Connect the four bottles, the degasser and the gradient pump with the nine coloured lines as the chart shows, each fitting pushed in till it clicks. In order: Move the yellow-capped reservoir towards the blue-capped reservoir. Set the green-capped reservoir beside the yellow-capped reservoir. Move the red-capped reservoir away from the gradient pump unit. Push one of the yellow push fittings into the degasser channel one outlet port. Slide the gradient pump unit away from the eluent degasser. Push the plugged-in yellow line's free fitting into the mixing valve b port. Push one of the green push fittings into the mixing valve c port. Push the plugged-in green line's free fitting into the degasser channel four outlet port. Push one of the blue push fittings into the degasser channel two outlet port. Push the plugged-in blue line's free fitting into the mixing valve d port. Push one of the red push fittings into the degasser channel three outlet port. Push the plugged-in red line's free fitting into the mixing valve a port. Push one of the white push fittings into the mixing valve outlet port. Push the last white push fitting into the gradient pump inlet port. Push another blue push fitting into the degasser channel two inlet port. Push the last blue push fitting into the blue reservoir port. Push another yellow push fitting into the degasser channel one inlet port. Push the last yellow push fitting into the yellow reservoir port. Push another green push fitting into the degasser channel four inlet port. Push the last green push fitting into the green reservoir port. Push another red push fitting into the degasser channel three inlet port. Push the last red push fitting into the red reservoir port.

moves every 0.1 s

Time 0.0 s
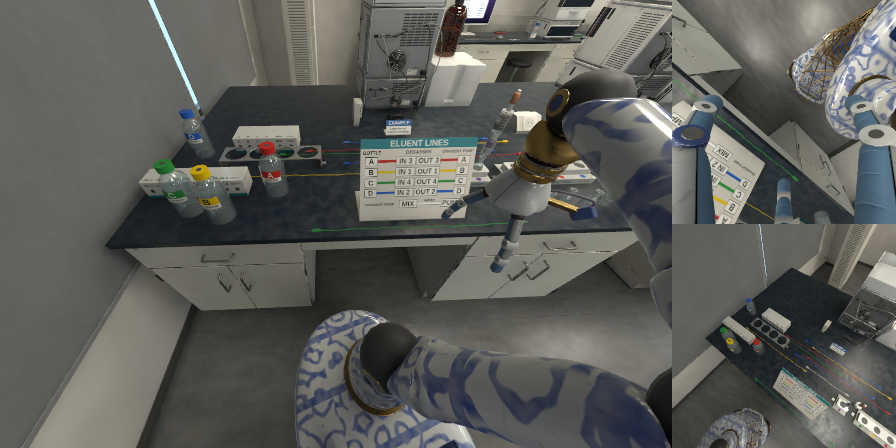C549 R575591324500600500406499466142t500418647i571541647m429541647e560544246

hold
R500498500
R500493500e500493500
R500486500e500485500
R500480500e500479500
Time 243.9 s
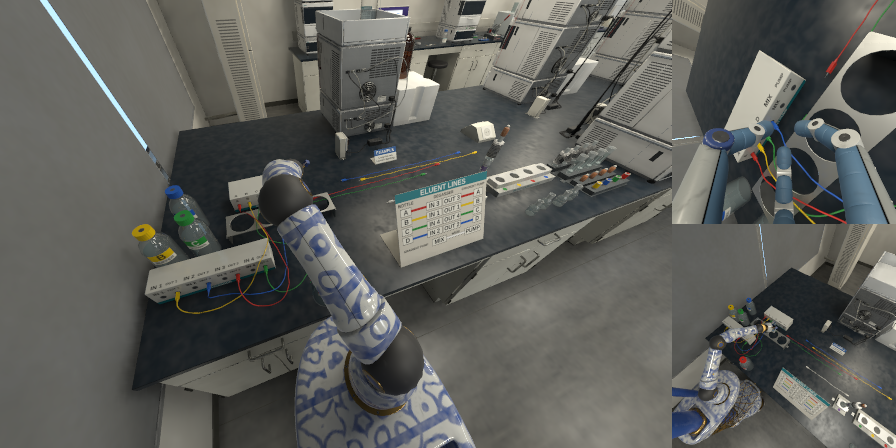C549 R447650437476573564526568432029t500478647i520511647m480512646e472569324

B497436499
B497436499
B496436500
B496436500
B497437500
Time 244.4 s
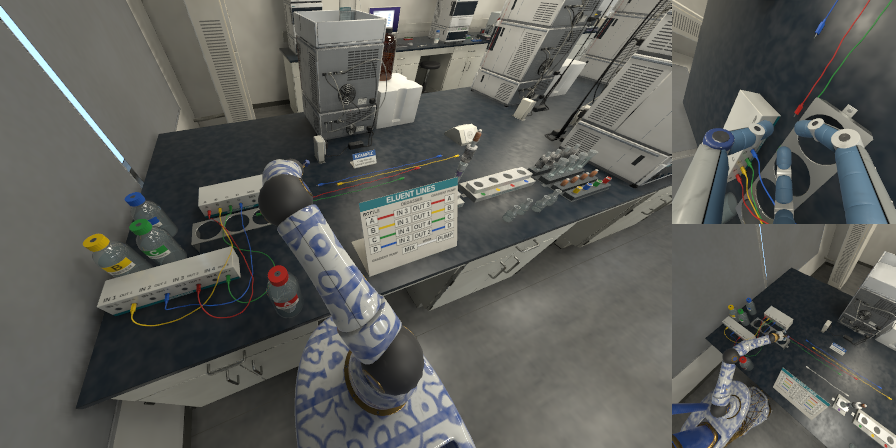C549 R447650437476573564526568432029t500478647i520511647m480512646e472569324

B497440499
B497443499
B497445500
B497449500
B497453500
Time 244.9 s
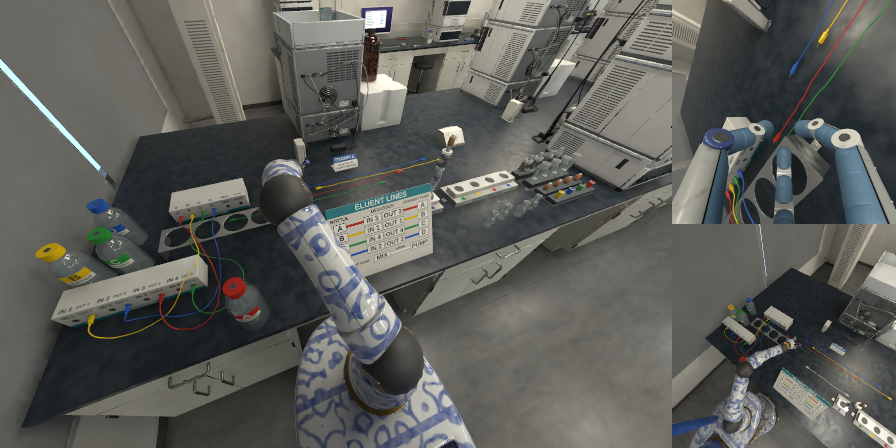C549 R447650437476573564526568432029t500478647i520511647m480512646e472569324

B497457500
B498461500
B498466499
B498472499
B499477500
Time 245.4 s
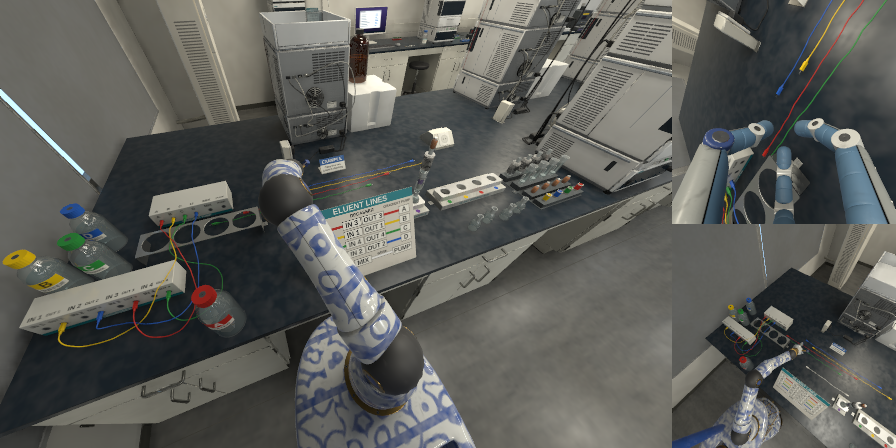C549 R447650437476573564526568432029t500478647i520511647m480512646e475569325

B499483500
B499489500
hold
B504498500
B512498500
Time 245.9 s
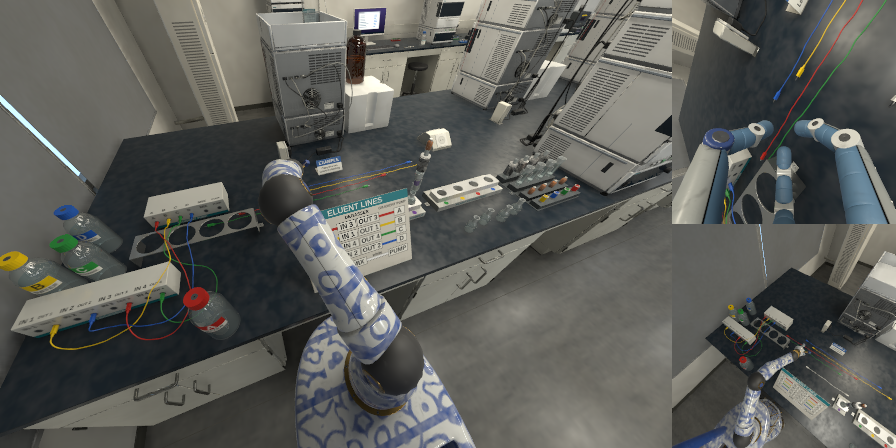C549 R447650437476573564526568432029t500478647i520511647m480512646e475569325

B521496501
B528495501
B532494501
B535493500
B534493500
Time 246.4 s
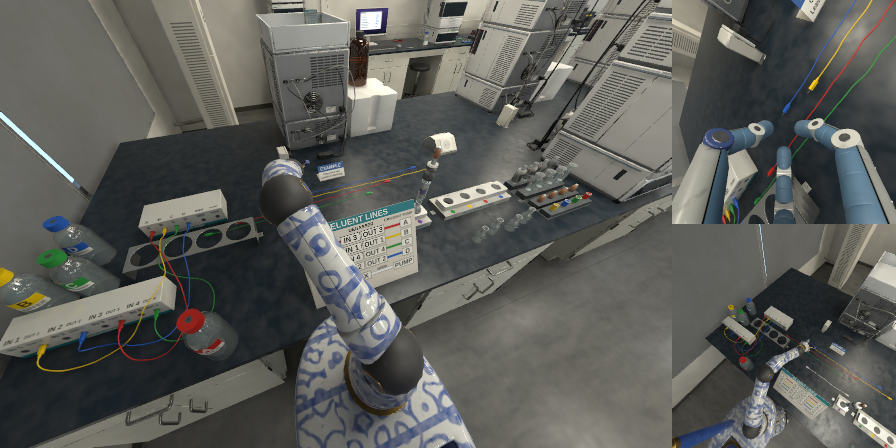C549 R447650437476573564526568432029t500478647i520511647m480512646e475569323

B530495501
B523496501
B514497500
hold
hold
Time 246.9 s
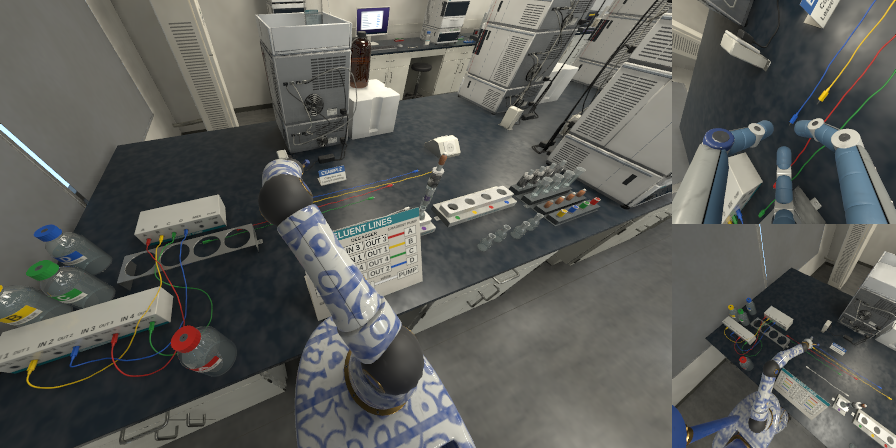C549 R447650437476573564526568432029t500478647i520511647m480512646e475569325

hold
hold
R507503498499498499500
R515506494498494498500
R522509492496487496500
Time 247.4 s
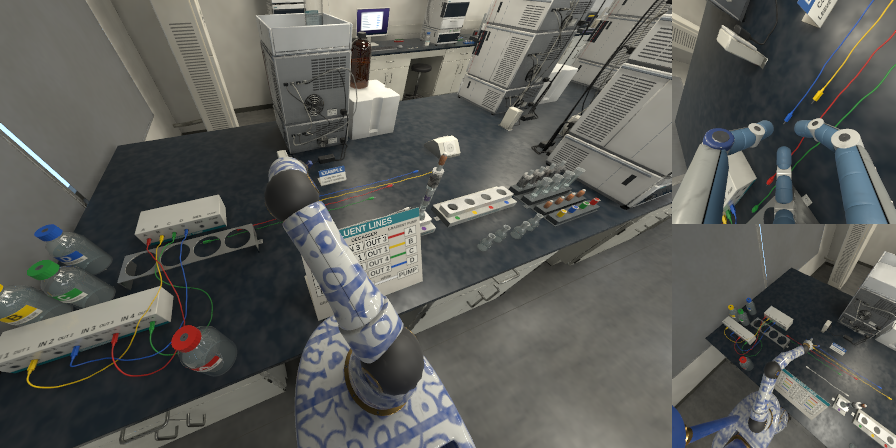C549 R451652435474575561532566432029t500478647i520511647m480512646e478567326

R527510492494480494500
R532512491493475493500
R534514489493471494500
R536515488493469495500
R538516488494468497500
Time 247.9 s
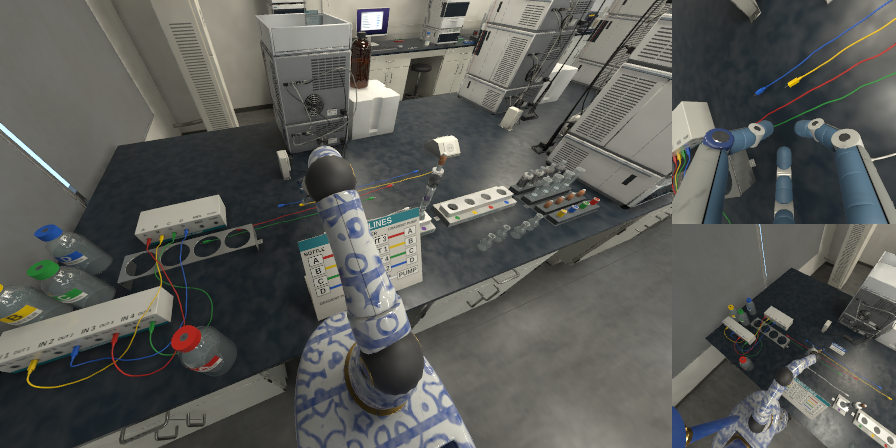C549 R467660429459584535568554450029t500478647i520511647m480512646e495566335

R539516488495468500500
R539517488496468502500
R539517488497468504500
R539517488498468506500
R538518488499469508500
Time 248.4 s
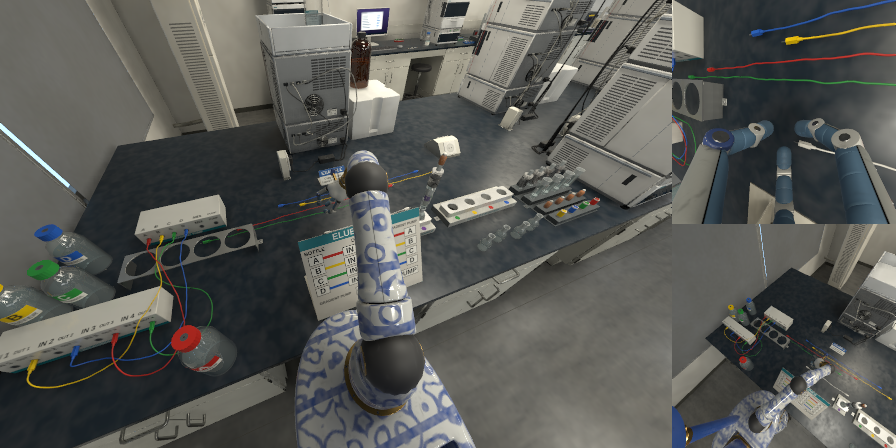C549 R487669422444583503582556492030t500478647i520511647m480512646e514577347

R537519488500470509500
R533521488500474510500
R529523488500480509500
R519525490500489506500
R508525492500496503500
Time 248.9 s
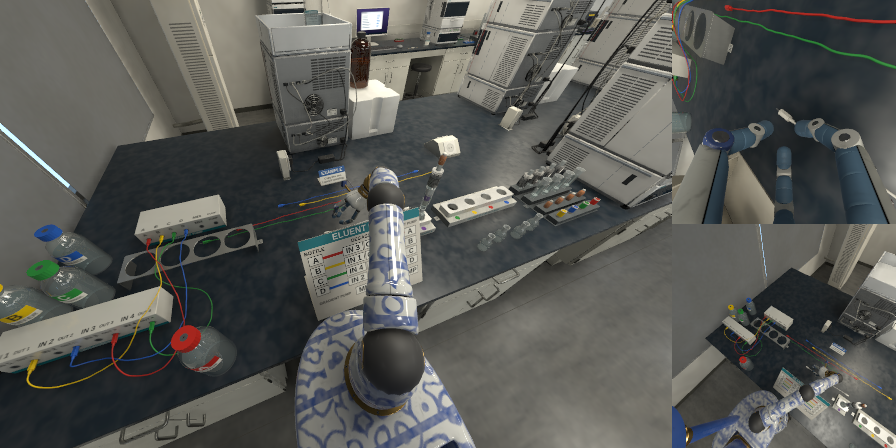C549 R500680416436574482571567520030t500478647i520511647m480512646e529597354

R500519495
R498513498
R499506500
hold
hold
R500500499
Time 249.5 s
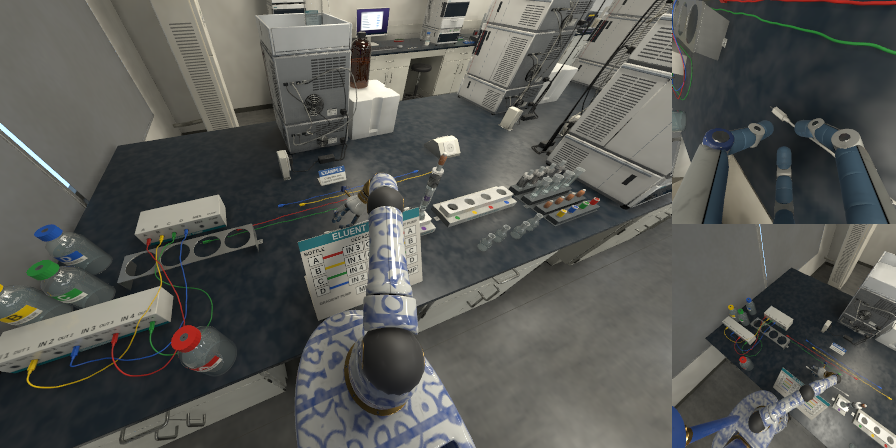C549 R500685415435574481571567520030t500478647i520511647m480512646e529601355

hold
hold
hold
R492500497500499500500
R483501493
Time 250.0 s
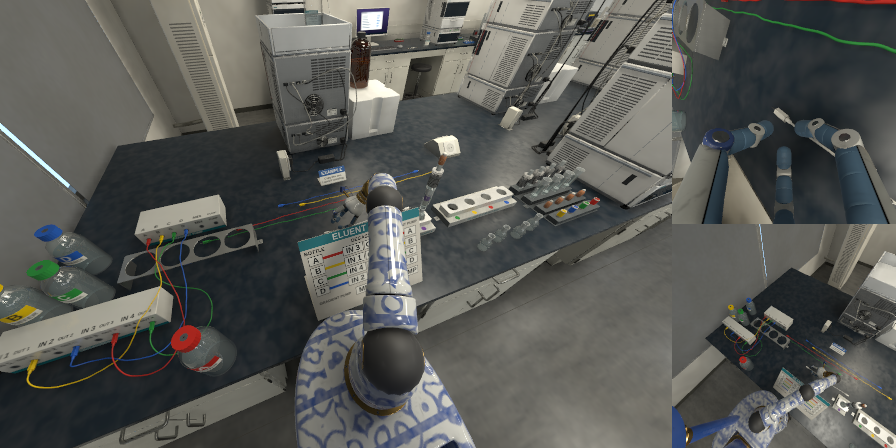C549 R497685414435574481571567520030t500478647i520511647m480512646e528600355

R475505491501497500500
R473510490501494499500
R480515493500494499500
R489517496500496500500
R496516498500498500500
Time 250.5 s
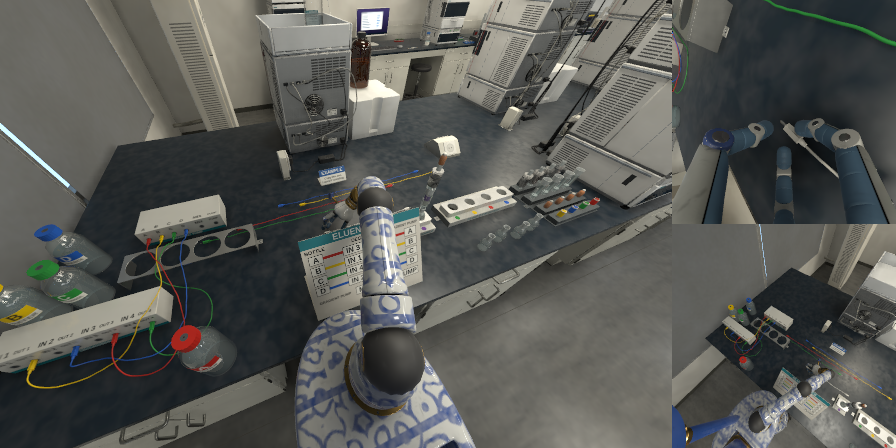C549 R488692410438575477570567526030t500478647i520511647m480512646e523601355

R498512499500499500500
R499508500
R500505500
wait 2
Rt500503500i498500500m502501501
Rt500503499i496499499m503500499
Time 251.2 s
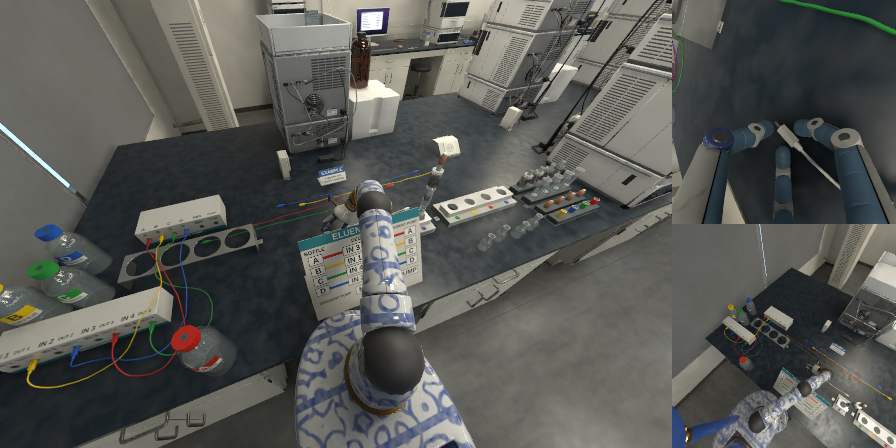C549 R488695410438575476570567527028t500478647i520510646m480510646e523605356

R500502500t500512495i485493493m514494494
Rt500520490i475487485m524488486
Rt500520490i476487484m524487485
Rt500511495i484492490m516492490
Rt500491505i501504503m498504503
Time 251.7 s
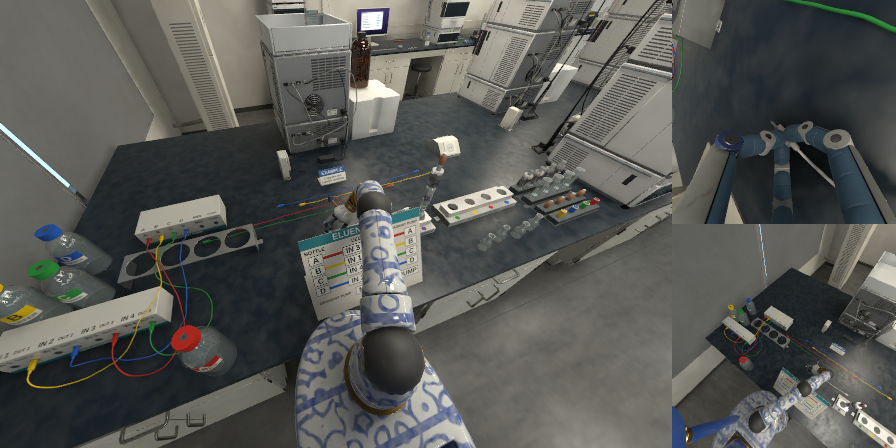C549 R488695410438575476570567527002t500494640i510503642m490503642e523605356

Rt500501501i488497495m511496495
R500500500t500510494i478490485m522490485
Rt500515490i476489482m524489482
Rt500515490i474488479m526489479
R500500500t500516488i470487474m530487475
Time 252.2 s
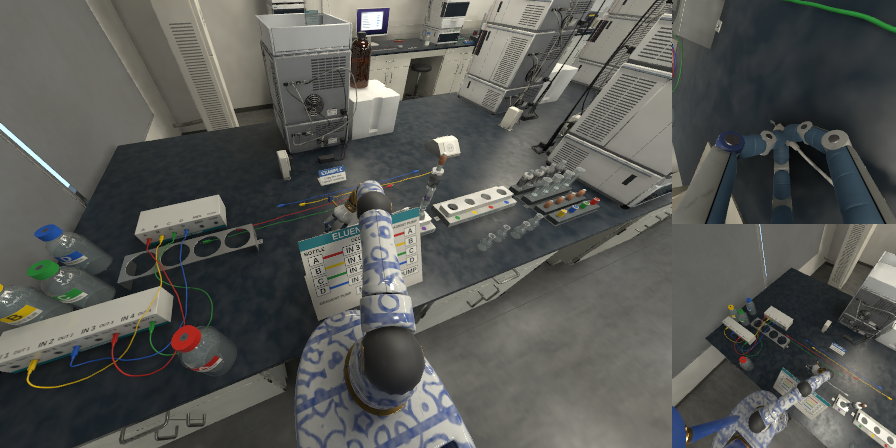C549 R488695410438575476570567527002t500495640i510502643m489502643e523605356

Rt500515489
R500501500
Rt500514490
R500501499
Rt500513491
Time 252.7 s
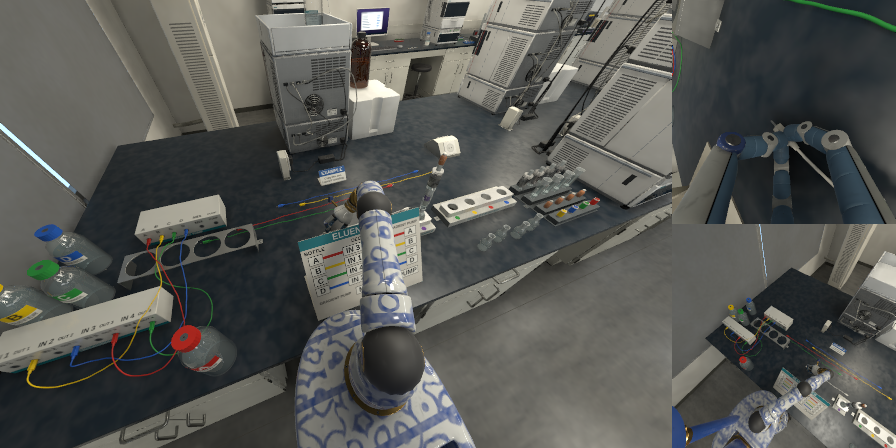C549 R488696410438575476570567527000t500497639i510502643m490502643e523606356

R500501500
hold
hold
R500492500
R500482500
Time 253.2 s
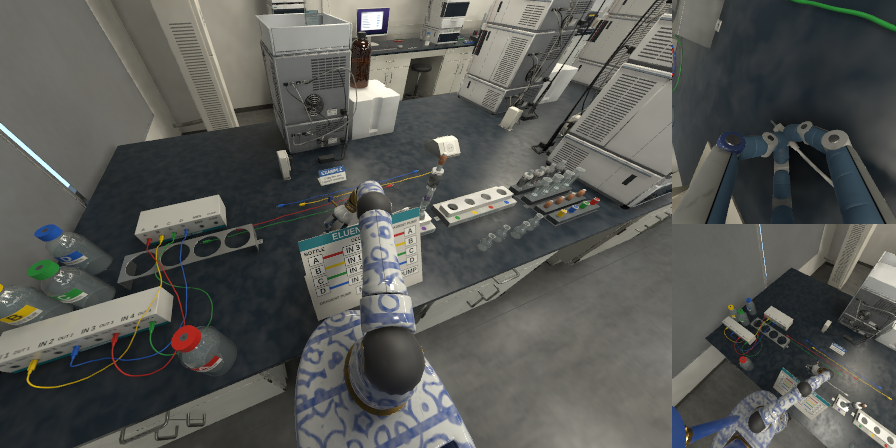C549 R488695410438575476570567527000t500497639i510502643m490502643e523605356

R500470499
R500462499e495472495
R500454500
R499451500
R500454499
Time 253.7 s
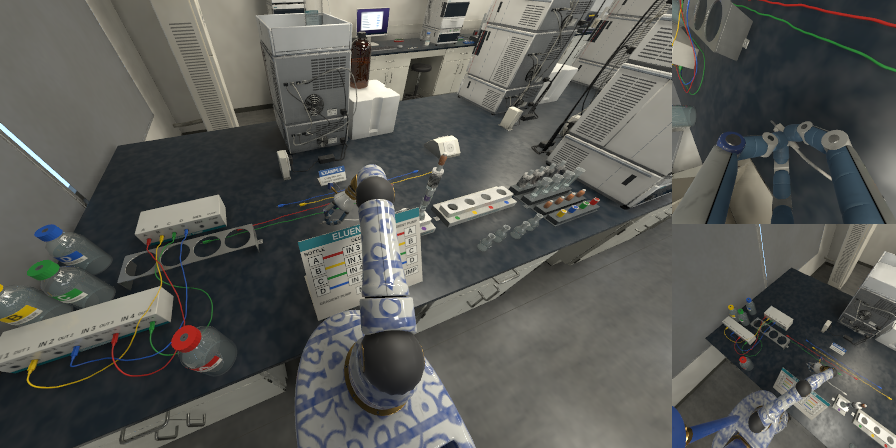C549 R488674410438575477570566527000t500497639i510502643m490502643e521590352

R500460499
R500468500
R500475500
R500483500
R500489500
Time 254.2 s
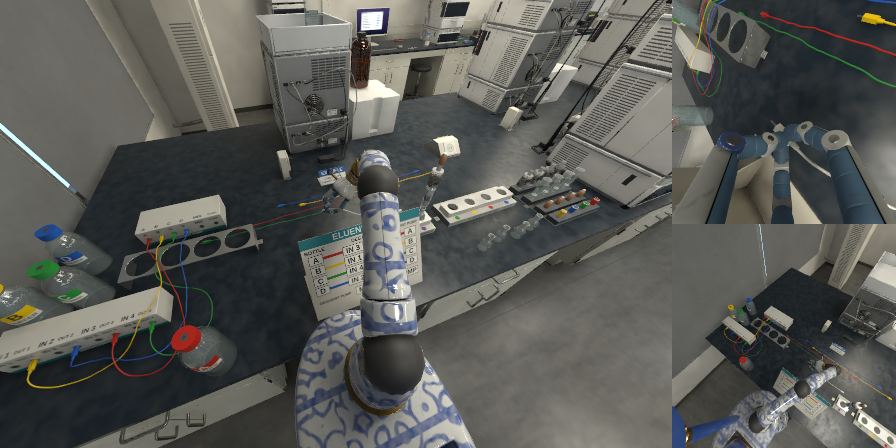C549 R488659410438575477570566527000t500497639i510502643m490502643e521581349

hold
hold
R500500500
hold
B499500500
B491501500
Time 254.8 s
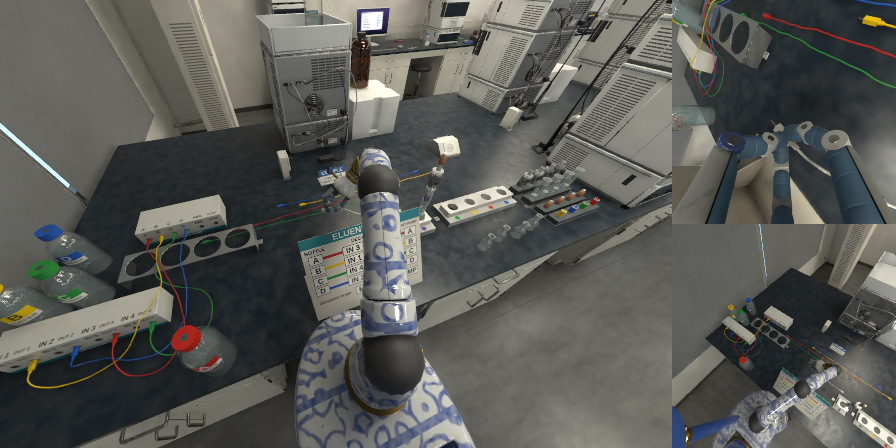C549 R488658410438574476570567527000t500497639i510502643m490502643e521581349

B476504500
B462506501
B454507501
B456506500
B465505500
